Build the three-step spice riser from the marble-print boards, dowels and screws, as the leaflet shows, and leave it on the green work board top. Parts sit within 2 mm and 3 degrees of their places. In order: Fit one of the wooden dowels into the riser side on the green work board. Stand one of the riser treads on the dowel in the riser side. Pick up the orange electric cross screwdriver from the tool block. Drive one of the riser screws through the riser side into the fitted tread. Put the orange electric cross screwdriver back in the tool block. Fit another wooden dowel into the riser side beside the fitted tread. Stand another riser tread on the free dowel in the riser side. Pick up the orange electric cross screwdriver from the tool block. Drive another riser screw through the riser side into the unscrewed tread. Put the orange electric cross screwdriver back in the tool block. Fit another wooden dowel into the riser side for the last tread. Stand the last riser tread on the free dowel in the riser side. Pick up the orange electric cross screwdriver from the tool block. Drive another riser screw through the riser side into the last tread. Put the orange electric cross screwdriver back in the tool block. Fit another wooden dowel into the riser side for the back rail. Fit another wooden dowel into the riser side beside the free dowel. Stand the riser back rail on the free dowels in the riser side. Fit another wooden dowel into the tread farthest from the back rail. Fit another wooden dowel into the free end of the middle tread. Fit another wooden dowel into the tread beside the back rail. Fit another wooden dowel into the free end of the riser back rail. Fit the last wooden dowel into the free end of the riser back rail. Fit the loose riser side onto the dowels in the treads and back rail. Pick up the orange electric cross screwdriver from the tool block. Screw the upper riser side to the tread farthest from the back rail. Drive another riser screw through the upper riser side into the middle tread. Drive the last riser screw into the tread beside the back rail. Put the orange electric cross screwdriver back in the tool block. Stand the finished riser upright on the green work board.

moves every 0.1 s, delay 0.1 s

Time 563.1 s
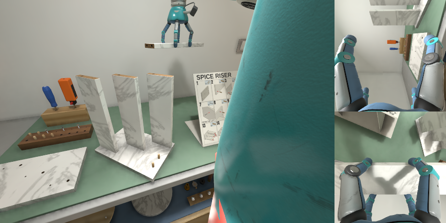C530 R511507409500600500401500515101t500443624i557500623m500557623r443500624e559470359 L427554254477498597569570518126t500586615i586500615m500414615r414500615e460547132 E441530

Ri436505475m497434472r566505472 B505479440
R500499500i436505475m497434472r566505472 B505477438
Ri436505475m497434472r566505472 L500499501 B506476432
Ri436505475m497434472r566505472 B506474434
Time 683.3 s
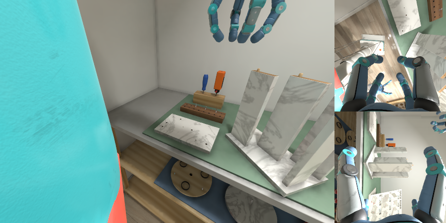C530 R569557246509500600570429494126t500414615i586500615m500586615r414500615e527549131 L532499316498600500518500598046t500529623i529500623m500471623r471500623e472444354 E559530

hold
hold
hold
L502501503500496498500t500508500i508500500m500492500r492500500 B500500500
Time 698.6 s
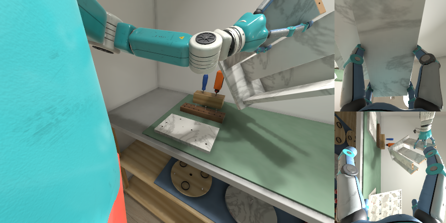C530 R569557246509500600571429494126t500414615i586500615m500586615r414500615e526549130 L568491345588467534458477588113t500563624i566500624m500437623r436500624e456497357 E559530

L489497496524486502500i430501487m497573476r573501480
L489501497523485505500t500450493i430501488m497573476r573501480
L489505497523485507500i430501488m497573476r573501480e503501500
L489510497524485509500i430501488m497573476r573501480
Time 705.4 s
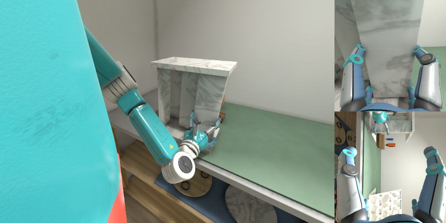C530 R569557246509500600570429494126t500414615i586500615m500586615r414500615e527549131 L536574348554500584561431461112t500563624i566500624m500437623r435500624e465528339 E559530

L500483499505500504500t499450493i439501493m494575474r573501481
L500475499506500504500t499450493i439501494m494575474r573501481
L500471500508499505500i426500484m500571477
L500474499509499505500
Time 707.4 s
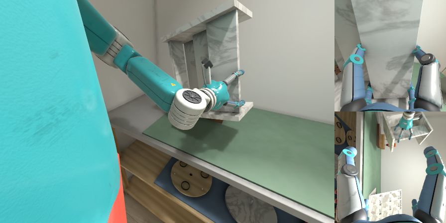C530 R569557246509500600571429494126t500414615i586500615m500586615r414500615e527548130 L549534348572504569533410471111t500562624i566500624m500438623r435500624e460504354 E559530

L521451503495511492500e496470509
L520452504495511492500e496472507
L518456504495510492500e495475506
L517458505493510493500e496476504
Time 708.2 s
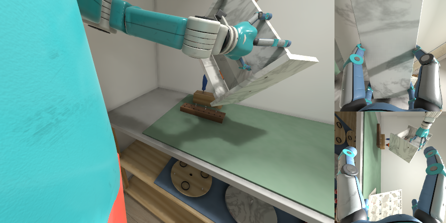C530 R569558246509500600571429494126t500414615i586500615m500586615r414500615e526549130 L567503352591508542503401511111t500562624i566500624m500438623r435500624e455483360 E559530

L510479504488508496500e499490500
L509483503487507496500e500493500
L508486502487506497500e501495500
L506489501488505498500e500499500
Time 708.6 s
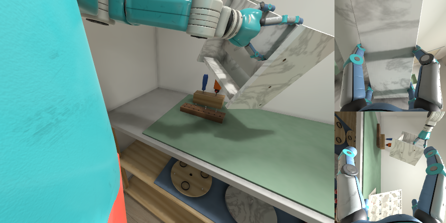C530 R569558246509500600571429494126t500414615i586500615m500586615r414500615e526549130 L572498354595514528501408540111t500562624i566500624m500437623r435500624e453478360 E559530

L505491500488505498500e500499500
L504494499486505498500e501499500
L504495498484505498500e501500500
L504496498485504497500e501503500
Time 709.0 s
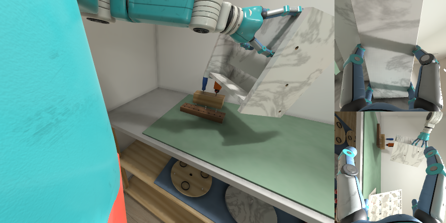C530 R569558246509500600571429494126t500414615i586500615m500586615r414500615e526549130 L575498355597519516504425566112t500562624i566500624m500437623r435500624e453478360 E559530

L503498498484504497500e501503500
L502500498482505497500
L502501497481505498500
L501501497482504498500
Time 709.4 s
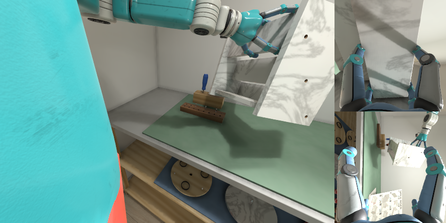C530 R569557246509500600571429494126t500414615i586500615m500586615r414500615e527548130 L577500355598521503508449586112t500562624i566500624m500437623r436500624e454478360 E559530

L501501497482503498500
L501503498480503498500
L501505498477503498500
L501506500476503498500
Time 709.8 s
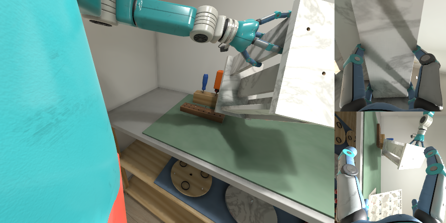C530 R569557246509500600571429494126t500414615i586500615m500586615r414500615e527548130 L579504354598520492512479597112t500562624i566500624m500437623r436500624e455480360 E559530

L500508501475502498500
L500510502474501498500
L501514503472501498500
L501519506473500498500
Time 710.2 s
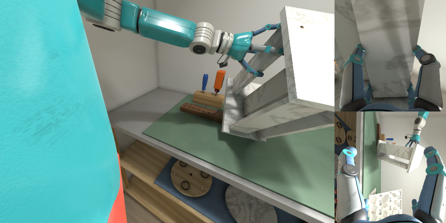C530 R569557246509500600571429494126t500414615i586500615m500586615r414500615e527548130 L580511356597516483515515598112t500563624i566500624m500437623r436500624e458483360 E559530

L501523508473499498500
L501528510472498499500
L501528509474498499500
L501519507479498499500
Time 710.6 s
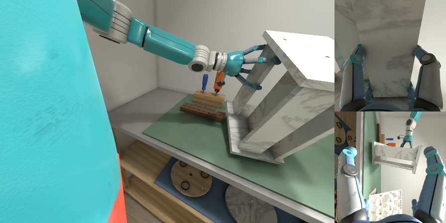C530 R569557246509500600571429494126t500414615i586500615m500586615r414500615e527548130 L581524360598510480513549586113t500563624i566500624m500437623r436500624e463491358 E559530

L500509503485499498500
L499499500490499498500
hold
hold
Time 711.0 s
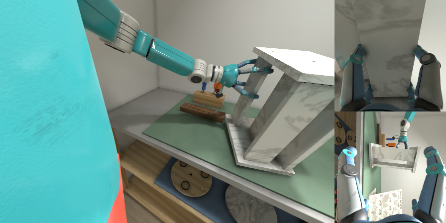C530 R569557246509500600571429494126t500414615i586500615m500586615r414500615e527548130 L582533363598508481510562578113t500563624i565500624m500437623r436500624e466496356 E559530

hold
hold
L499494498492500497500
L499497498491500496500
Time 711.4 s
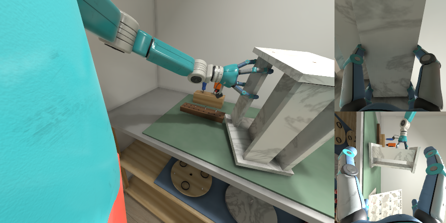C530 R569557246509500600571429494126t500414615i586500615m500586615r414500615e527548130 L582533363598508482510562578113t500563624i565500624m500437623r436500624e466496356 E559530

L498502497489501495500
L498506498488501495500
L498508498486500495500
L498506498486500495500
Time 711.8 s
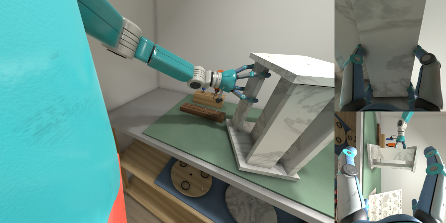C530 R569557246509500600571429494126t500414615i586500615m500586615r414500615e527548130 L581537363598503480512567573113t500563624i565500624m500437623r436500624e468500355 E559530

L498502497488500495500
L498499497
L498497498491500497500
L499494498
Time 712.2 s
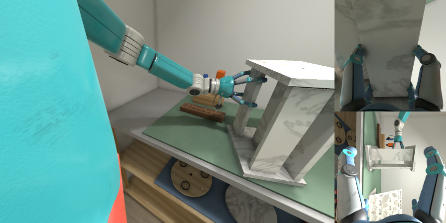C530 R569557246509500600571429494126t500414615i586500615m500586615r414500615e527548130 L581542363598500481514571569113t500564624i565500624m500437623r436500624e469505353 E559530

L499493498494500498500
L499494498497500499500
L499495498498500499500
L499497498499500499500
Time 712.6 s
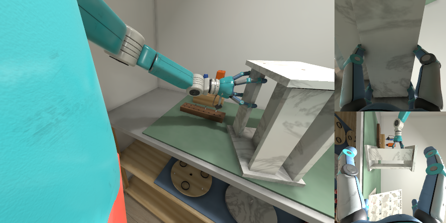C530 R569557246509500600571429494126t500414615i586500615m500586615r414500615e527548130 L581542363598500480514570570113t500563624i565500624m500437623r436500624e470505353 E559530

L498498499
hold
hold
L499497498
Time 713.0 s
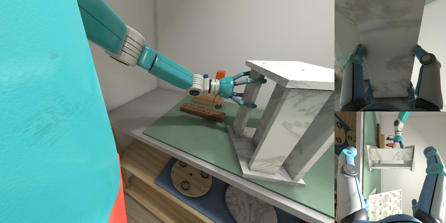C530 R569557246509500600571429494126t500414615i586500615m500586615r414500615e527548130 L581542363598500480514570570113t500563624i565500624m500437623r436500624e470505353 E559530

hold
L499498498
L499501498
L499502497
L499502497
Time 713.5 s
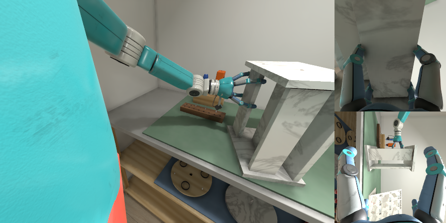C530 R569557246509500600571429494126t500414615i586500615m500586615r414500615e527548130 L581543363598500480514571569113t500563624i565500624m500437624r435500624e470505353 E559530

hold
hold
R502498492 L499505497506500501500t500474501i460500501m500541498r541500500
R504498484 Lt500499500i500500501m500500501r500500501
R507499473 Lt500502500i501500501m500498500r500500501
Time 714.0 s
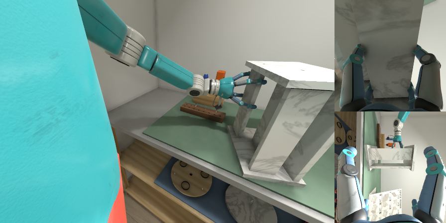C530 R569557244509500600570429494126t500414615i586500615m500586615r414500615e527548130 L582543363598501480514570570113t500563624i566500624m500437624r434500624e471505353 E559530

R510499462e487491482 L498505498t500503500i501500501m500497500r499500501
R513498452e486488478 L494503499t500503500i501500500m500498500r499500501
R516498446e487486475 L488502500t500509499i505500497m500493499r495500498
R516498444e490485476 L478501503t500518493i516500490m500483494r485500492
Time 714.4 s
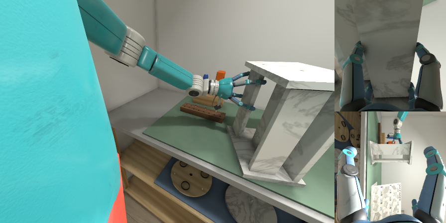C530 R574557227509500600571429494126t500414615i586500615m500586615r414500615e522544122 L580543363598501480514569571122t500568623i572500623m500433623r428500623e470505353 E559530

R516498443e492485477 L469499505t500518491i523500484m500482492r480500486
R515497446e494486480 L464497503t500511493i515500490r484500489
R515498447e496486483 L462497500i504500497r495500496
R516499446e499486484 L460497493i496500503r502500502
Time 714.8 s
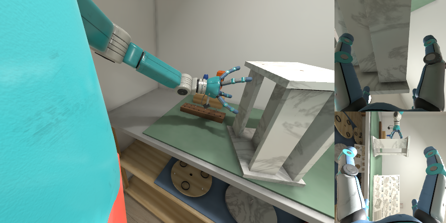C530 R581557203509500600571429494126t500414615i586500615m500586615r414500615e519538111 L568542364598502481513567573126t500586615i590500612m500416617r410500612e460503355 E559530

R517499444e501487484 L457498486m500499499r504500503
R516498444e504488485 L459498481e463489500
R516498446e506488487 L465499480i499500501
R515498451 L475500484
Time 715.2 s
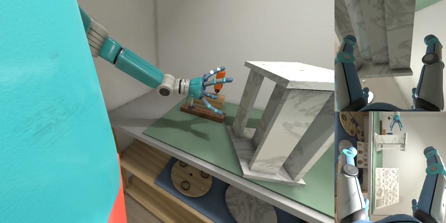C530 R588557178509501600571429494126t500414615i586500615m500586615r414500615e519532104 L550542358598502481513567573126t500586615i586500615m500414615r414500615e443498356 E559530

R513498458 L485499491
R509499470 L494499496
R506499481 L498499499
R503499491
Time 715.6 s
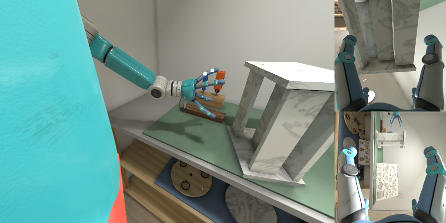C530 R593557162509500600571429494126t500414615i586500615m500586615r414500615e522528100 L545542355598502481513567573126t500586615i586500615m500414615r414500615e436496355 E559530

hold
hold
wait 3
L499500500
hold
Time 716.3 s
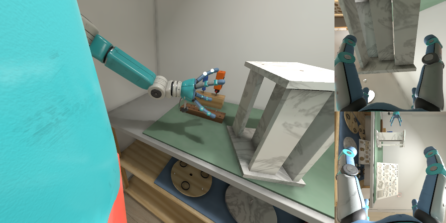C530 R593557161509500600571430494126t500414615i586500615m500586615r414500615e523527100 L545542355598502480513567573126t500586615i586500615m500414615r414500615e436496355 E559530

hold
hold
B500500502
B501500508
B503500518
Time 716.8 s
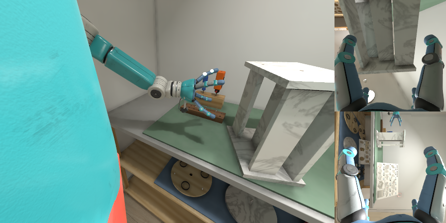C530 R593557161509500600571430494126t500414615i586500615m500586615r414500615e523527100 L544542355598502480513567573126t500586615i586500615m500414615r414500615e436496355 E559530

B504500529
R501499501 L499499501 B505501539
B506501547
B507502554
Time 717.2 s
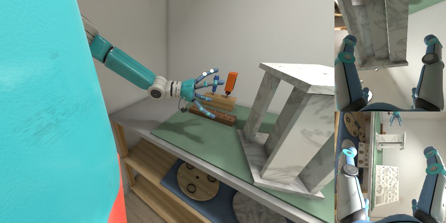C530 R594557161509500600571429494126t500414615i586500615m500586615r414500615e521527099 L544542355598502480513567573126t500586615i586500615m500414615r414500615e438496356 E559530

L500499500 B508503560
L499499500 B509504566
B510504569
R500499501 B511505572
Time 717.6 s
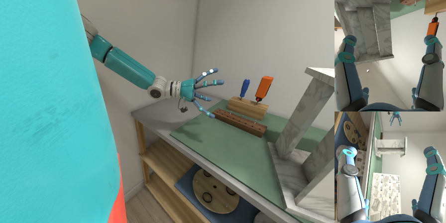C530 R594557161509500600571429494126t500414615i586500615m500586615r414500615e520527099 L544542355598502480513567573126t500586615i586500615m500414615r414500615e439496356 E559530

B511506575
B511507573
B511509573
B511510572
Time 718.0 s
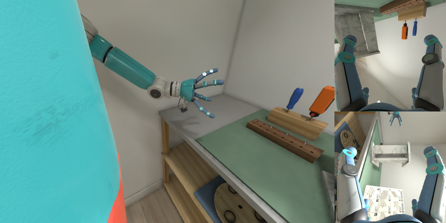C530 R594557161509500600571429494126t500414615i586500615m500586615r414500615e519527099 L544542355598502480513567573126t500586615i586500615m500414615r414500615e440496357 E559530

B510511570
B510513570
B510514566
B510516560
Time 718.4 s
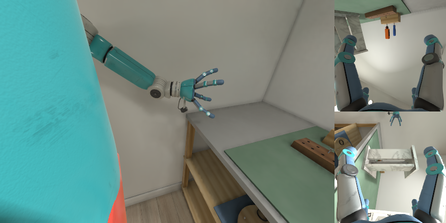C530 R594557161509500600571429494126t500414615i586500615m500586615r414500615e519527099 L544542355598502480513567573126t500586615i586500615m500414615r414500615e439496357 E559530

B509517554
B509518548
B509519543
B509520536
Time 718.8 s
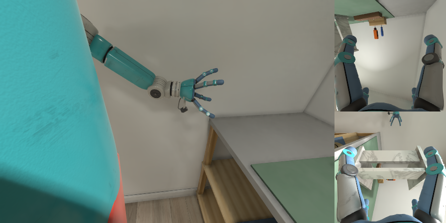C530 R594557161509500600571429494126t500414615i586500615m500586615r414500615e521527099 L544542355598502480513567573126t500586615i586500615m500414615r414500615e438496356 E559530

L501499501 B508520529
L501499500 B507521518
R499499498 B506521510
B504522503
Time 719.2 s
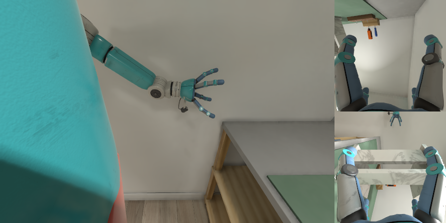C530 R594557161509500600571430494126t500414615i586500615m500586615r414500615e522527100 L544542355598502480513567573126t500586615i586500615m500414615r414500615e436496355 E559530

R498498499
L499498499
hold
hold
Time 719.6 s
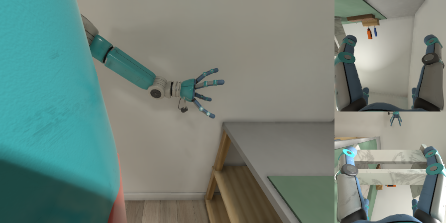C530 R594557161509500600571429494126t500414615i586500615m500586615r414500615e523527100 L544542355598502480513567573126t500586615i586500615m500414615r414500615e436496355 E559530

hold
hold
hold
B500500500 E495500
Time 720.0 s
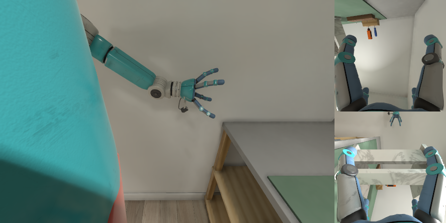C530 R593557161509500600571430494126t500414615i586500615m500586615r414500615e523527100 L544542355598502480513567573126t500586615i586500615m500414615r414500615e436496355 E559530

E479500
E455500
E427500
E399500
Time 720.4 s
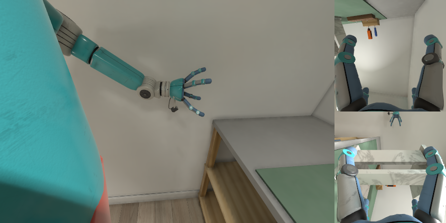C530 R600557172498500600571429502126t500414615i586500615m500586615r414500615e537527103 L530542359600502491505567574126t500586615i586500615m500414615r414500615e422496347 E553530

E375500
E355500
E340500
E331500
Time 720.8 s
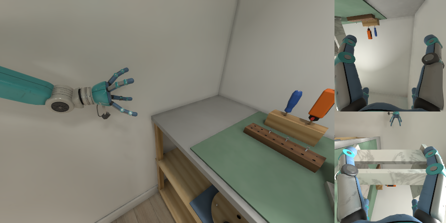C530 R615557231447500585560430538126t500414615i586500615m500586615r414500615e596527140 L458542356590502544466567566126t500586615i586500615m500414615r414500615e372496290 E522530

E329500
E332500
E343500
E359500
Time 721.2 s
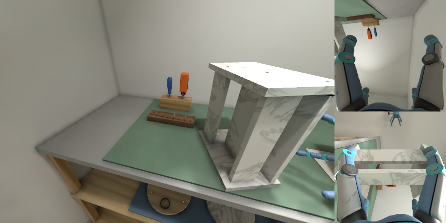C530 R582557307404500527519430568126t500414615i586500615m500586615r414500615e630527227 L382542294537502593431567526126t500586615i586500615m500414615r414500615e363496187 E479530

E380500
E405500
E434500
hold
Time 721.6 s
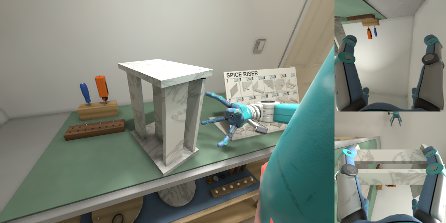C530 R533557337403500476483430569126t500414615i586500615m500586615r414500615e613527290 L365542228487502599427567489126t500586615i586500615m500414615r414500615e400496125 E450530

hold
hold
hold
hold
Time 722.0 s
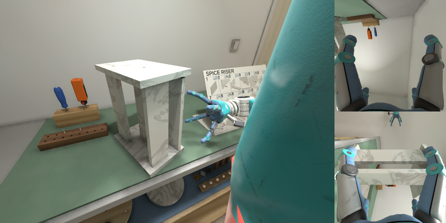C530 R523557339405500468477430567126t500414615i586500615m500586615r414500615e608527300 L365542216478502598428567483126t500586615i586500615m500414615r414500615e409496117 E445530

hold
hold
R502499497503497499500t500506504i495500503m500494504r506500504
R504500494507494498500t500512508i489500508m500488508r512500508
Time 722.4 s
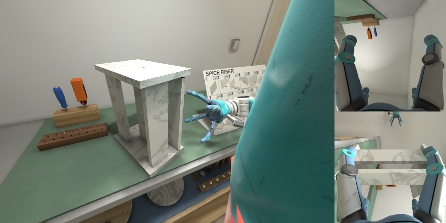C530 R523557339405501468477429567126t500414615i586500615m500586615r414500615e607527300 L365542216478502598428567483126t500586615i586500615m500414615r414500615e409496117 E445530

R507500490511490497500t500512507m500488507
R509500486515486497500t500511504i489500506m500487505r512500505
R511501483519483497500t500509502i485500503m500487503r514500503
R512501480521480496500i485500502m500489502r512500501
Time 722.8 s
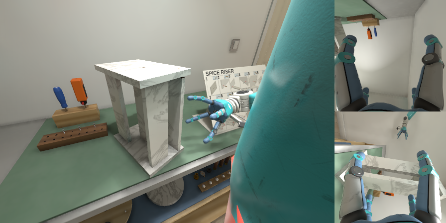C530 R527558334413512453464420547126t500428623i574500622m500572622r428500623e609524303 L365542216478502598428567483126t500586615i586500615m500414615r414500615e409496117 E445530

R513501480521477497500i488500500m500487500r512500500
R514500482520476499500t500502500i489500500m500488500r511500500
R515499486519476500500t500504500i489500500m500489500r511500500e501489512
R517498490518476501500t500509500i489500500m500488500r511500500
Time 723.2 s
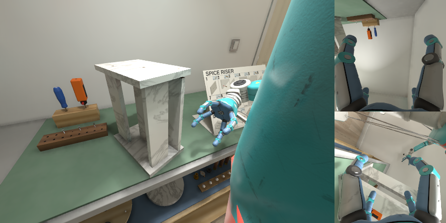C530 R533559326433532434452412506110t500434624i558500623m500557623r443500623e612517308 L365542216478502598428567483126t500586615i586500615m500414615r414500615e409496117 E445530

R518497494517475503500t500511500i489500500m500488500r511500500
R520497496517473504500t500510500i489500500m500488500r511500500
R521496497516471504500t500509500i489500500m500488500r511500500
R521494499515470505500t500509500i488500500m500488500r512500500
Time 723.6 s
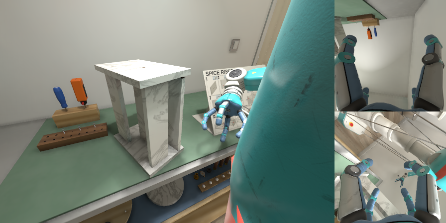C530 R542559323459549423462414466085t500446624i545500624m500544623r455500623e612511313 L365542216478502598428567483126t500586615i586500615m500414615r414500615e409496117 E445530

R519492503514471506500t500510500i488500500m500488500r512500500
R517491506512472507500t500510500i488500500m500488500r512500500e497477519
R517489509510470508500t500510500i487500500m500488500r513500500e496467524
R517487511509468509500t500512500i487500500m500487500r513500500e494465524
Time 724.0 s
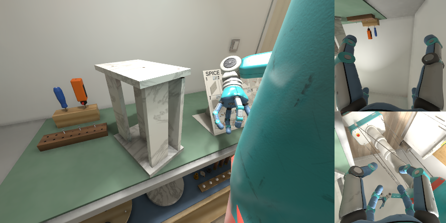C530 R551557325488562422492421439060t500457624i532500624m500531623r468500624e611503321 L365542216478502598428567483126t500586615i586500615m500414615r414500615e409496117 E445530

R515485514508467510500t500513500i489500500m500492500r511500500e491465523
R511484516507467511500t500513499i493500499m500494499r507500499e490463521
R507483517506467513500t500514499i496500499m500496499r504500499e486466520
R503482519504467514500t500505498i492500497m500492497r508500497e486467517
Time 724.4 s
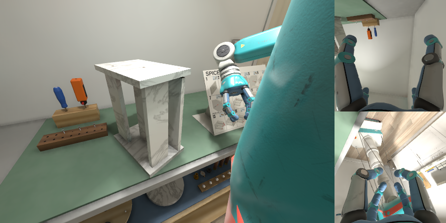C530 R557551331514571431536431437035t500472623i520500623m500521623r480500623e608487331 L365542216478502598428567483126t500586615i586500615m500414615r414500615e409496117 E445530

R499481520503466515500t500516492i474500486m500474486r525500486e486474514
R496479521502464516500t500504500i500500501m500500501r500500501e486474512
R493478522502463516500t500512496i487500493m500487493r513500493e485477511
R489478521501464516500t500494504i512500505m500511505r488500505e485474509
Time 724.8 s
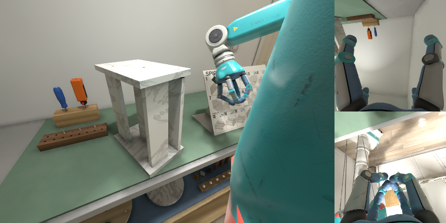C530 R557543341530579446577447464012t500484620i509500619m500510619r491500619e602475338 L365542216478502598428567483126t500586615i586500615m500414615r414500615e409497117 E445530

R487479520500464516500t500497503e487481507
R485479518499465515500r489500505e491489505
R481478518499464515500e489489506
R479478517499462515500e489492506
